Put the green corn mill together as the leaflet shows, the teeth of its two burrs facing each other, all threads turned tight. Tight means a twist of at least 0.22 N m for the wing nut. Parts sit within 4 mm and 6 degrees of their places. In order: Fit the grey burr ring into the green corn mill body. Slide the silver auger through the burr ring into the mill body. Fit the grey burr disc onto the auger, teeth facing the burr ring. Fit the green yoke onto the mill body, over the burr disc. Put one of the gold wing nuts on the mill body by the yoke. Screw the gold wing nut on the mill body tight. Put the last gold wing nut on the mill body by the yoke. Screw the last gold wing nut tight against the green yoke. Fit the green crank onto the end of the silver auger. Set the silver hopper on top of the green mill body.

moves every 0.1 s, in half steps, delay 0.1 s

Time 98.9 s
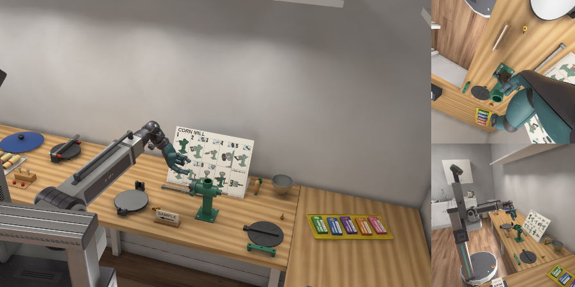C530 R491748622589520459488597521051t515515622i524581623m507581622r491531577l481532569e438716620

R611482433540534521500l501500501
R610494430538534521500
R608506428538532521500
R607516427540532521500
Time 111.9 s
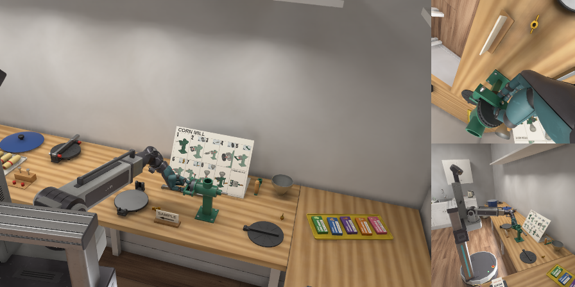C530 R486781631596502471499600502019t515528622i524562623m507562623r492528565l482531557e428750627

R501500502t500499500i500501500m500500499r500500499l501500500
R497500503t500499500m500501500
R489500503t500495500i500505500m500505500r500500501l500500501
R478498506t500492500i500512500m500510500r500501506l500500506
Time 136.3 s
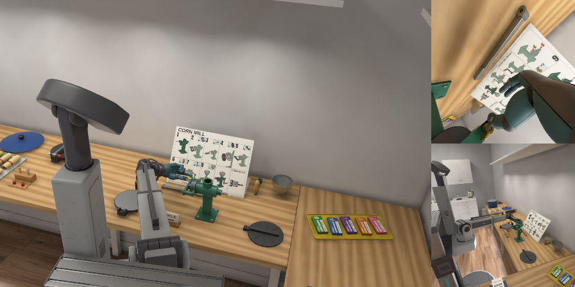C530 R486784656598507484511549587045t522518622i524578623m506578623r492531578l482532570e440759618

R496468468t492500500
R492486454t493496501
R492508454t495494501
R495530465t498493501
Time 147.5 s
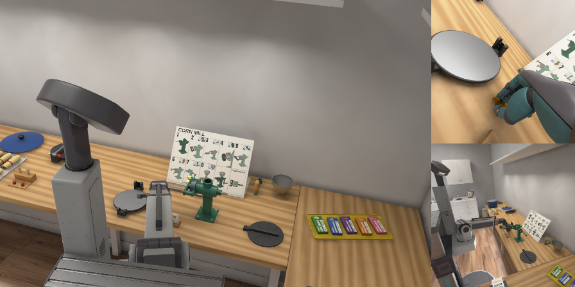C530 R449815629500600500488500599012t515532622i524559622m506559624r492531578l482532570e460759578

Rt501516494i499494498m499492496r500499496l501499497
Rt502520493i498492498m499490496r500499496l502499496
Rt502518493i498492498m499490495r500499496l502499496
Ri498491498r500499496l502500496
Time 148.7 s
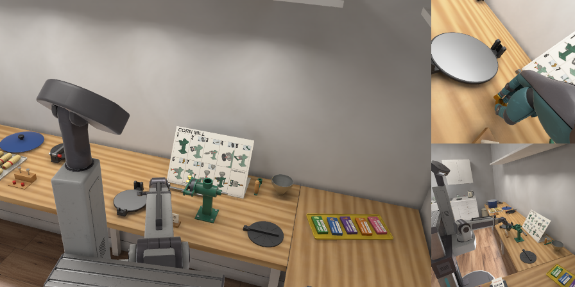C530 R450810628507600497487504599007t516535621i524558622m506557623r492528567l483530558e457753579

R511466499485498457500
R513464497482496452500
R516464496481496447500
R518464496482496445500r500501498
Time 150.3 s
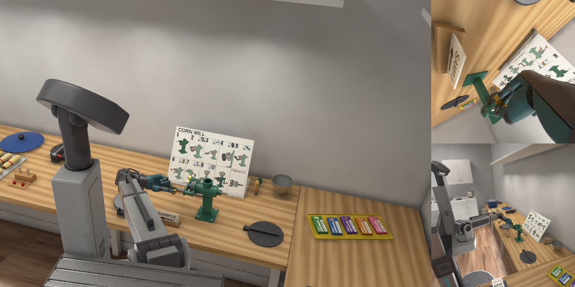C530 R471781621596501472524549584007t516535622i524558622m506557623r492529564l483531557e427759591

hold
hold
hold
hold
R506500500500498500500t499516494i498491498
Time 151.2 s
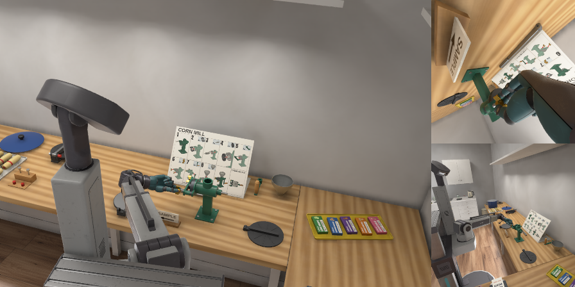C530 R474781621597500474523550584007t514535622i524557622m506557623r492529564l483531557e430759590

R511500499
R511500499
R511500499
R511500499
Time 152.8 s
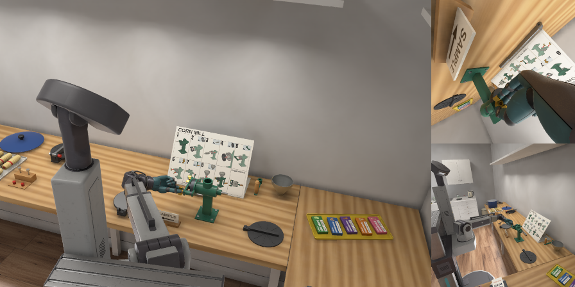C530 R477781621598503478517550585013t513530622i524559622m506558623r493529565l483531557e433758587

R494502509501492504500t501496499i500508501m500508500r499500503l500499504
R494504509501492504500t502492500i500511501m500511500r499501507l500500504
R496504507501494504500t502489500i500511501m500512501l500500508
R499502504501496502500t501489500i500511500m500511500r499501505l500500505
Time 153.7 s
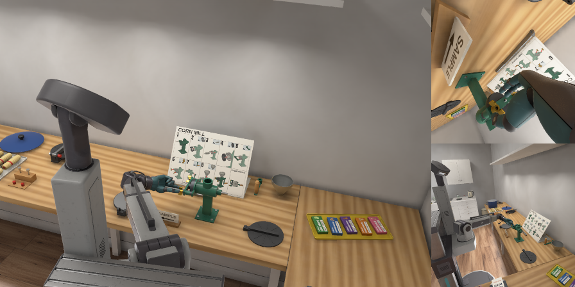C530 R475782622599507484510549587045t515517622i524577623m506577623r491531576l482531566e432757585

R501522496
R503532505
R508536517
R512526532l500501501
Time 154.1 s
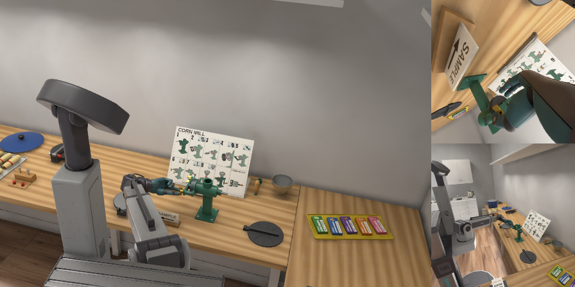C530 R475787623599506484511549587045t515518622i524577623m506578623r491531579l482532570e433763586

R513508543
R513486543
R512468532t499505500
R507458512
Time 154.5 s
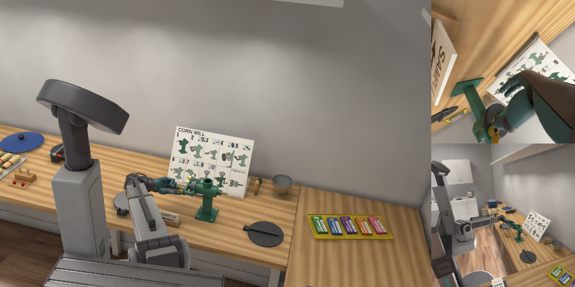C530 R477787631598507484511549587047t518515622i524577623m506578623r491531579l482532570e434761594

R500456492t495503499
R495466472
R492484459t495497500
R493506457t497494501
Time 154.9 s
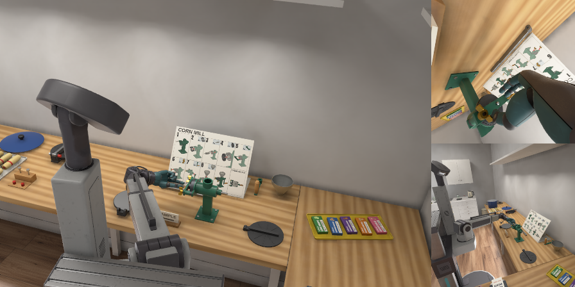C530 R477780629599507484510549587038t516524621i524577623m506578623r491531579l482532570e434756591

R495526464t499492501
R498540483t501492501
R503546503t503494501
R508538525t504497501
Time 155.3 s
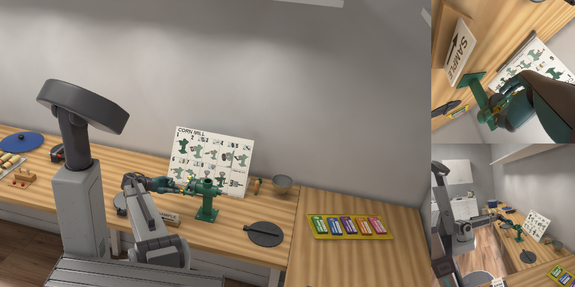C530 R475785622599506485510549587047t510515622i524577623m506578623r491531579l482532570e433761585

R514524541t505500500
R515502545t505503500
R514480541t503505499
R510462525t500506499
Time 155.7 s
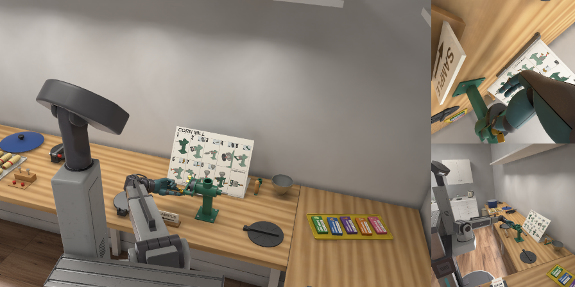C530 R477788630598507484511549587051t518512623i524577623m506578623r491531579l482532570e434762593

R505456505t497506499
R498458483t493504499
R495470465t492500500
R493490457t494496501
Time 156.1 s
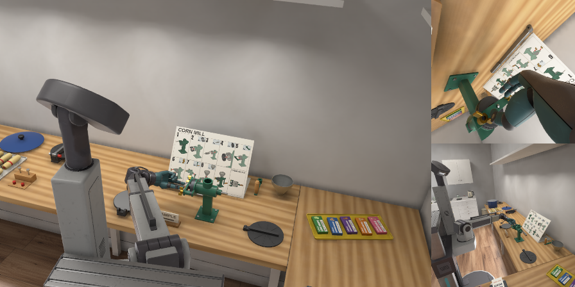C530 R477780629599507484510549587039t517523621i524577623m506578623r491531579l482532570e434755590

R493512457t496494501
R496532470t499493501
R499544489t501494501
R505546512t503495501
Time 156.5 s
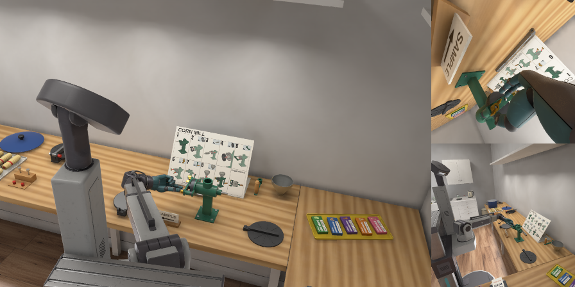C530 R476784622599506485510549587045t510518621i524577623m506578623r491531579l482532570e433760584

R511536530t505498501
R514514541t506501500
R515492545t505504500
R513472537t502506499
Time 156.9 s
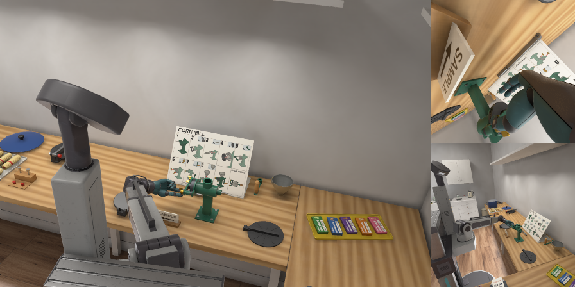C530 R477789628599506484511549586051t516512623i524577623m506578623r491531579l482532570e434763592

R507460520t499507499
R501456496t495506499
R498460477t493502500
R494478461t493497500
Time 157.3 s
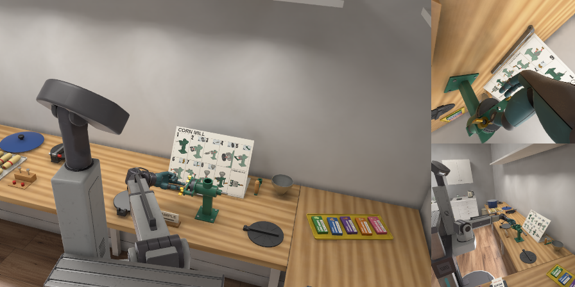C530 R478781630599507484510549587039t519523621i524577623m506578623r491531579l482532570e434756592

R492498454t494494501
R493522463t497492501
R496538476t500493501
R502544499t502494501
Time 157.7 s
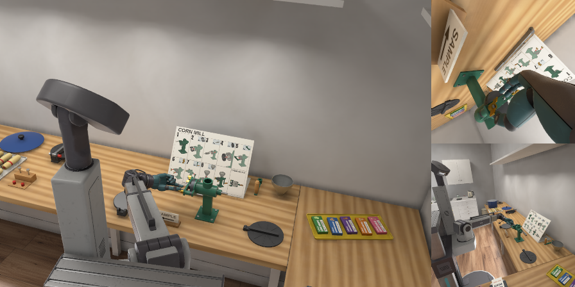C530 R476782622599506485510549587043t510519622i524577623m506578623r491531579l482532570e433759584

R507542519t504497500
R513528535t505500500
R515508543t505502500
R513486543t504504500
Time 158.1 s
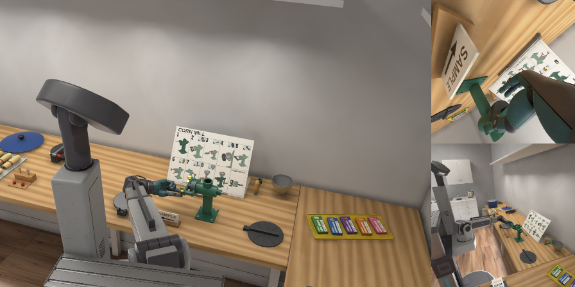C530 R477789626599506484511549586050t514513622i524577623m506578623r491531579l482532570e434764590

R512468532t501505499
R505458512t498506499
R500454492t494505499
R496466470t493501500
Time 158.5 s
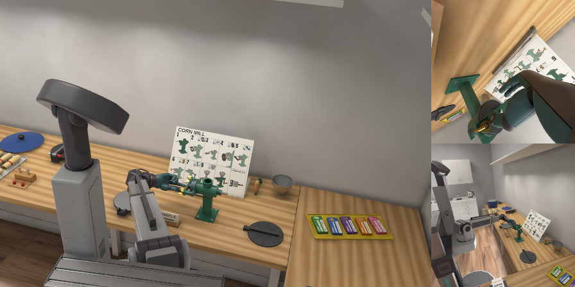C530 R478782631599507484511549587042t521521621i524577623m506578623r491531579l482532570e435757593

R493484457t493497501
R493506457t495494501
R495528465t498493501
R498542485t501493501
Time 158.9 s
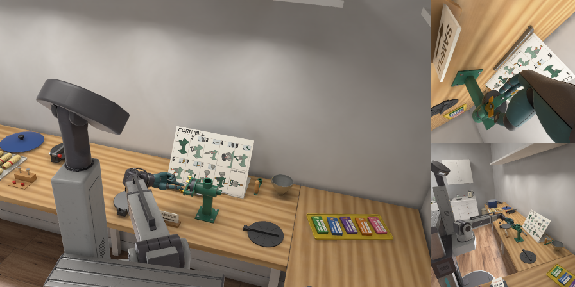C530 R477781623599507485510549587041t511521621i524577623m506578623r491531579l482532570e434757585

R503546505t503495501
R508536525t504497501
R513522537t506501500
R512504534t505503500
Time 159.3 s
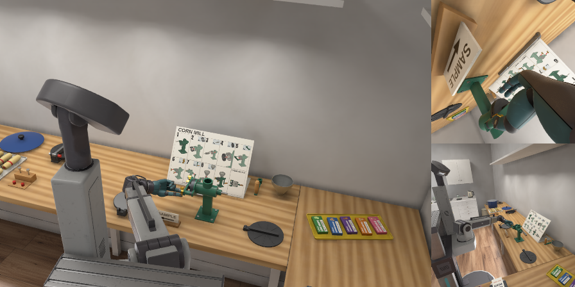C530 R477789625599506484511549586051t512512623i524577623m506578623r491531579l482532570e434764589

R508492523t503505499
R505492512t500507499
Rt498508499
Rt496509499
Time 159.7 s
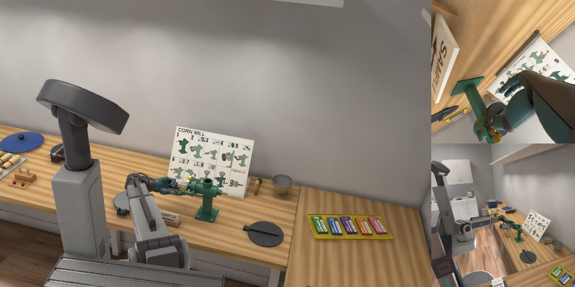C530 R478788628598507484511549587051t520512623i524577623m506578623r491531579l482532570e435763591

Rt495510498
R499498504t494511498
R482496504498500499500t494511498
R463494500494504498500t493511498
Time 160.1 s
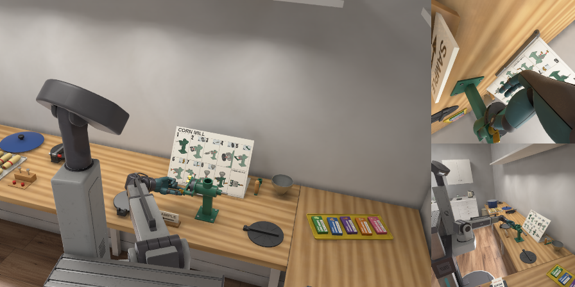C530 R477788628598507484511549587047t519515622i524577623m506578623r491531579l482532570e433763591

R458486478485514494500t493509498
R464482455478522490500t497501500
R485480442476526487500t501495501
R506480439478526488500t502494502
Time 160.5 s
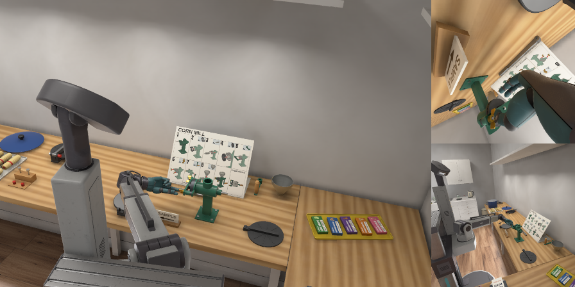C530 R469785622596499473523557579039t512523621i524577623m506578623r491531579l482532570e425762593

R525484453486518492500t502496501
R534492472493508496500
R525496486t501499500
R509498496498502499500
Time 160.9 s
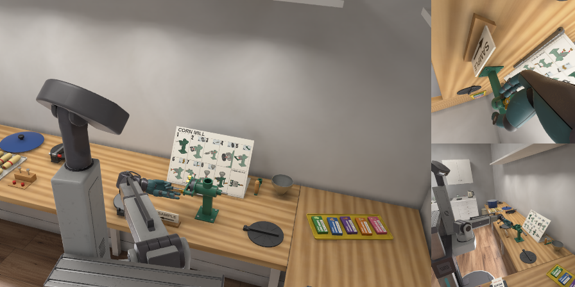C530 R474782612593491463534563570044t515518622i524577623m506578623r491531579l482532570e428761590

R502500501
hold
hold
R503500505
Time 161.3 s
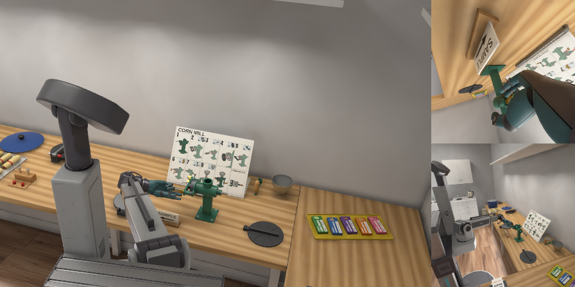C530 R474782612592491463534563570045t515518622i524577623m506578623r491531579l482532570e428761591

R504502507
R504502507
R504502507
R506500510
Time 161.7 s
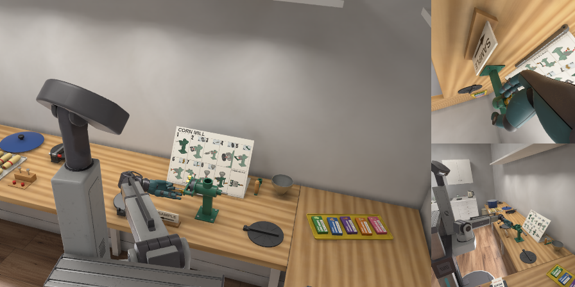C530 R474782613592491463534563570045t515518622i524577623m506578623r491531579l482532570e428762592

R506500508
R504498507502500499500m500501500
R504498509507500498500
R506500510511500497500m500503500
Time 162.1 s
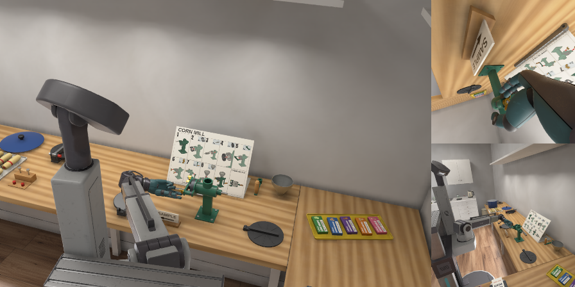C530 R474782615592491462535561571044t515518622i524577623m507576623r491531579l482532570e428762593

R504500507516500496500
R504500507522500496500m499504501
R504500507527498493500m498505501
R504502507529498491500m498505501
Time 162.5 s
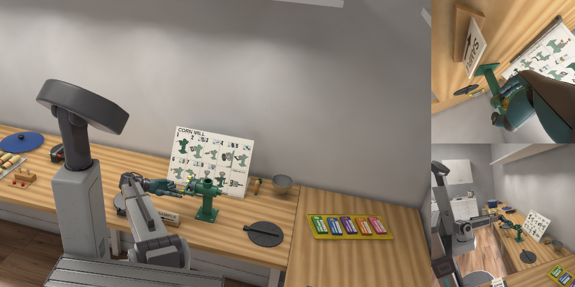C530 R475783615592493461537549579044t515518622i524577623m508576622r491531579l482532570e428764592

R504502507534500490500m498505501
R504500507534500490500m498505501
R504500507534500490500m497506501
R505500505536500489500
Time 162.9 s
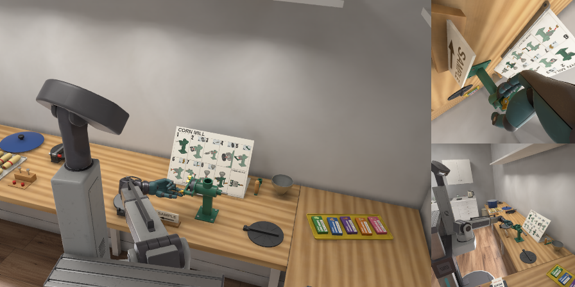C530 R475784616592497460540526588044t515518622i524577623m507576622r491531579l482532570e428768590

R505498505536500489500m497507501
R504496507534500488500m496507501
R504496507534500488500
R505496505536498489500
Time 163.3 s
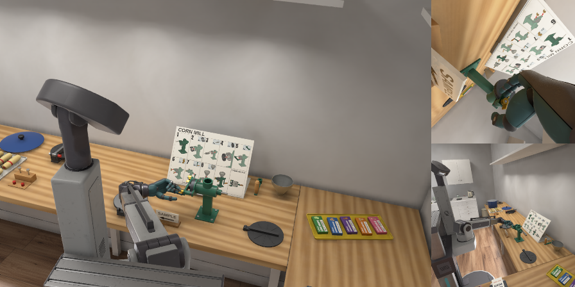C530 R475785617591500459541501591044t515518622i524577623m508576622r491531579l482532570e428774590

R505494505536498489500m495508501
R503492505536500489500m495509501
R503490505536500489500
R503490503537500487500m494509501
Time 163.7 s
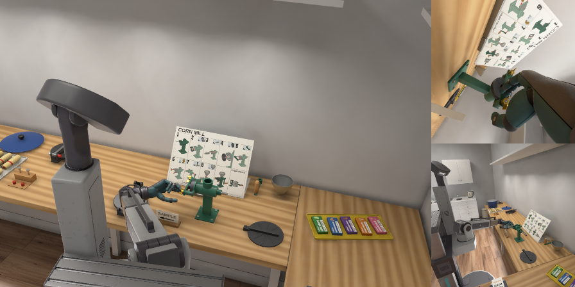C530 R475785618592504460539476589044t515518622i524577623m508575622r491531579l482532570e428778590

R503488503537500487500m494510501
R504486501534500490500
R501498496493500502500m493511501
Rm493512502
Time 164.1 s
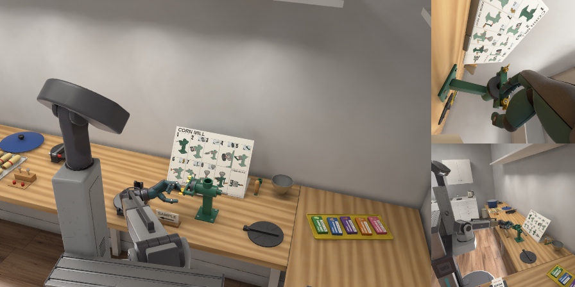C530 R476786619592505461538465585044t515518622i524577623m506576622r491531579l482532570e428781591

Rm494511501
hold
Rm495507501
hold
R502496499i500501500
R501500498
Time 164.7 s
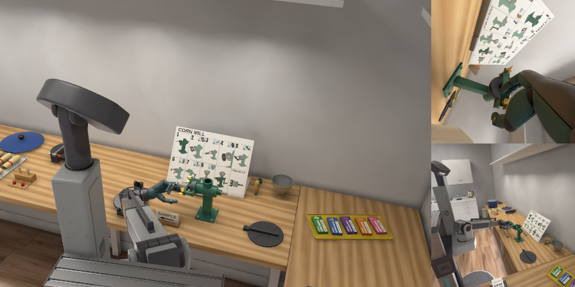C530 R475786618592505461538468587046t515518622i524577623m505579623r491531579l482532570e428781591

R496502499m496507500
R487504501m497506500
R478502504m497504500
R473500509m499501500
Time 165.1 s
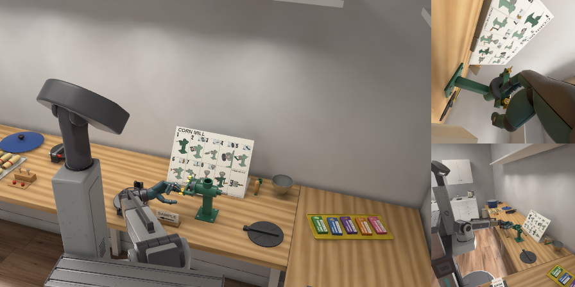C530 R473787618592505461538467586048t515517622i524578623m503584624r491531579l482532570e425782591

R475496510502500501500m500499500
R482480514505500503500m503496499
R495460517510502509500m503495499
R518436519518502517500m503495499
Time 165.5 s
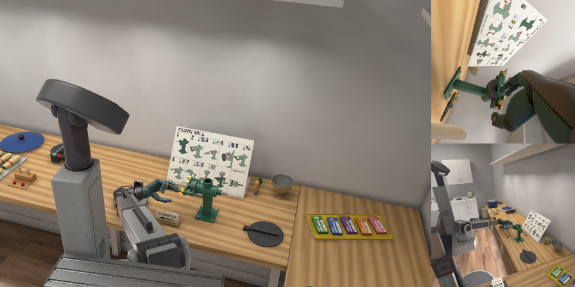C530 R468784621592508461539465585048t515517622i524578623m504582623r491531579l482532570e421777594

R538418519526502526500
R559406520530504533500
R576404525536504537500
R592418529538504535500
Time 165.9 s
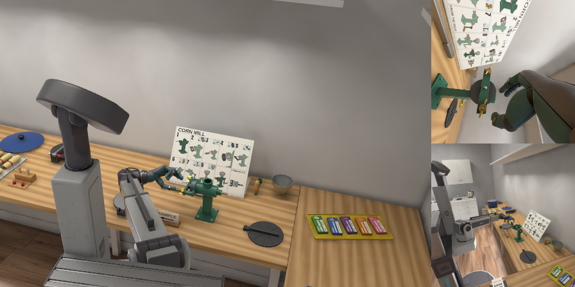C530 R478766625586536463550458576046t515517622i524578623m506578623r491531579l482532570e432750598

R605434532538504535500
R615452535538502535500
R619466536538502535500
R623478535538504535500
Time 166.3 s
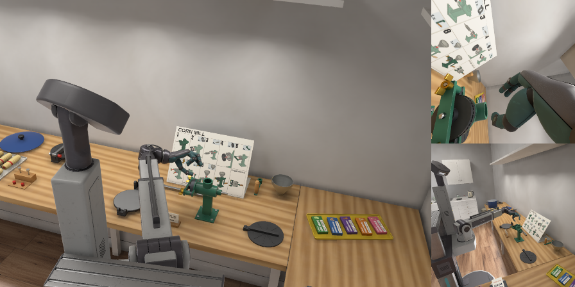C530 R500754632570567476565454561046t515517622i524578623m506578623r491531579l482532570e456730601

R625486536538504535500
R627494536538502535500
R627502536540502538500
R625512536540504538500
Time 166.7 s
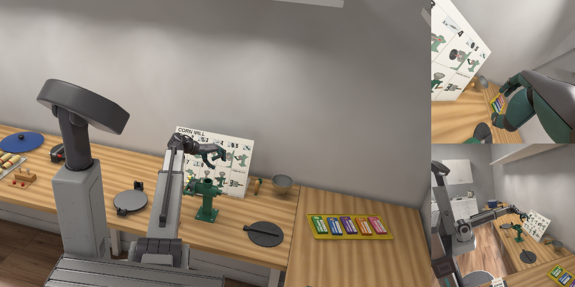C530 R527752641548588496579459546046t515517622i524578623m506578623r491531579l482532570e485721602

R625520536538504535500
R622534533538504535500
R616550531540504538500
R606570529540504538500
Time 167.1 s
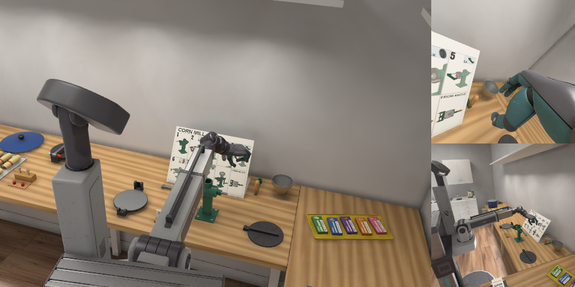C530 R552758649522595522590472533046t515517622i524578623m506578623r491531579l482532570e514723601

R593586523540504536500
R577600521538504535500
R563608519536504535500
R546600521533504532500
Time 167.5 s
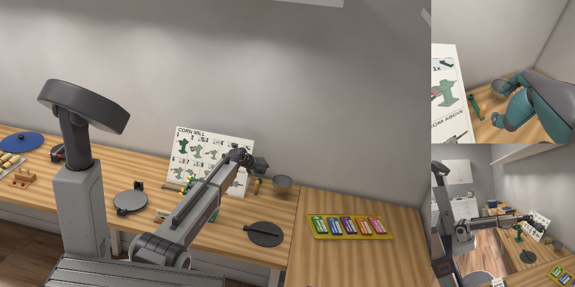C530 R570776655497587549596489524046t515517622i524578623m506578623r491531579l482532570e537740598

R531586523526502526500
R516568525515502514500
R506550522505502505500
R499526512
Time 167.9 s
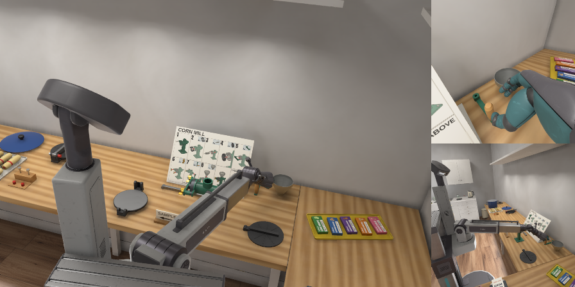C530 R576792661485577563598501522046t515517622i524578623m506578623r491531579l482532570e545754599

R499510504
hold
hold
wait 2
R498500501
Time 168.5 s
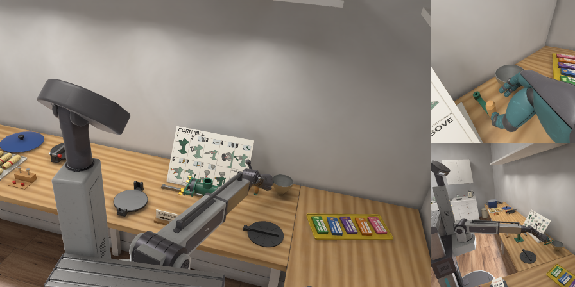C530 R576794661485577562598501522046t515517622i524578623m506578623r491531579l482532570e544755600

hold
hold
R499504502t500498500
R495514511500498500500t500501500i500496500m500497500
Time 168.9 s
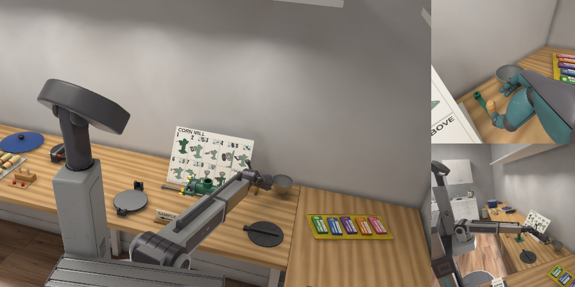C530 R575795662485577562598501522046t515517622i524578623m506578623r491531579l482532570e544755600

R492524521501496498500t500505500i500493500m500493500
R494524521t500509500i500490500m500491500
R495522517t500511500i500489500m500490500
R496518514t500510500i500489499m500489500
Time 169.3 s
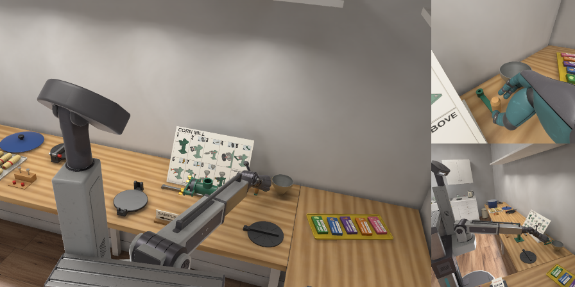C530 R574799666485577562597500523028t515525622i524568623m506568623r491531579l482532570e544760603

R497514512t500510500i500495500m500490500
R498508508t500506500i500501500m500496500
R498506506t500501499i499499500m500501500
Rt501508496i499493498m500497498r500500497l501500499
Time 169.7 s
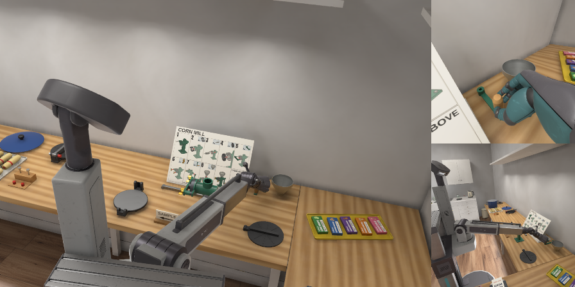C530 R574801667485577562597500523019t515530623i524566623m507562623r491531579l482532570e543762605

Rt502515494i498489498m499492497r500499496l501499496
Rt502520492i498488497m499490496r500499496
Rr500499496l502499496
Rt502520493i498487497r500499496l502500496
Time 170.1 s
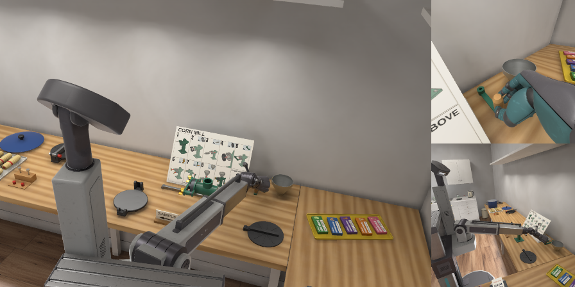C530 R574802667485577562597500523015t515531621i524564623m506559622r492530575l483531566e543762605

Rr500499496l501500496
Rr500499496l501499496
Rr500499496l500499496
Rr500499496l500500496
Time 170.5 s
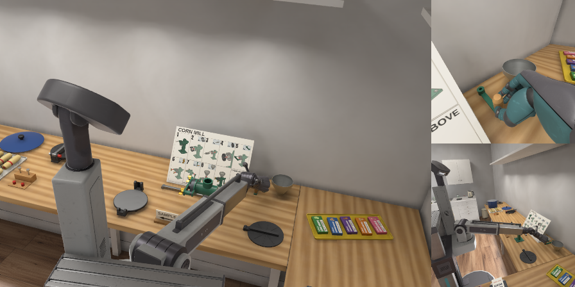C530 R574802667485577562597500523015t515531622i523563623m506559622r492529570l484530560e543762605

Rm500493497r500499496
R500502500500498500500r500500496l500501498
R503502495500494500500
R507500488500490500500r500500497
R510500478500486500500
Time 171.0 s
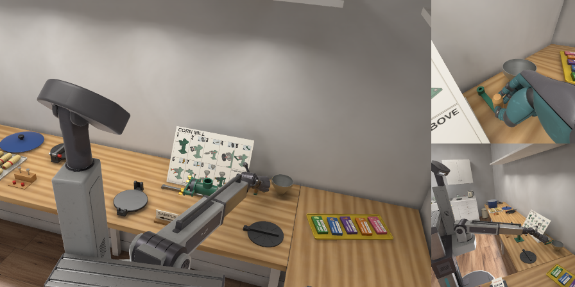C530 R574802667483577562596500526015t515531622i523563623m506558622r492529566l483531557e545762603

R514500471500482500500
R518500465500478500500
R519500460502474501500
R520498456502470501500
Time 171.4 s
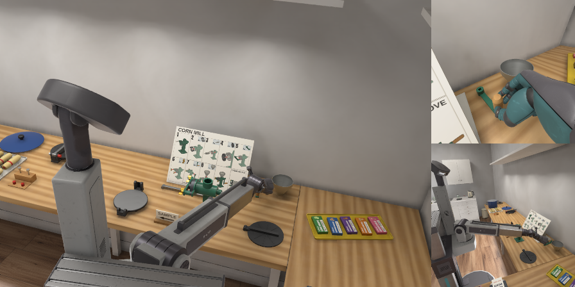C530 R577802660474577559592500540015t515531622i523563623m506558621r492528565l483531557e553762594

R523498454500468500500m500495498r500501498
R523498452500468500500
R521498452500468500500
R521498454500468500500
